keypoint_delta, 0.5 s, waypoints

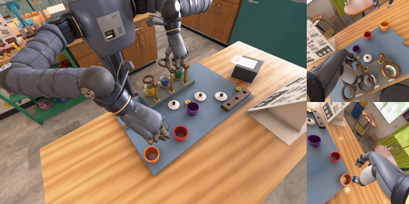R -41 393 196, 0 100 0, 93 0 -37, 35, tips 15 22 124, 24 72 125, 6 72 125, -10 40 66, -21 39 60. L 38 404 519, -26 97 4, -55 -18 82, 28, tips 15 -17 124, 15 -76 125, 7 -45 63, -11 -43 56, -22 -42 51. Base. Camera 589, -8 78 62, 99 10 0

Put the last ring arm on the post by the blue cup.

R500500500496500501504500498t500500500i500500500m500500500r500500499l500500500 L498508498512503492495498515t501485497i502516497m500500501r500500500l501500500 B500500500
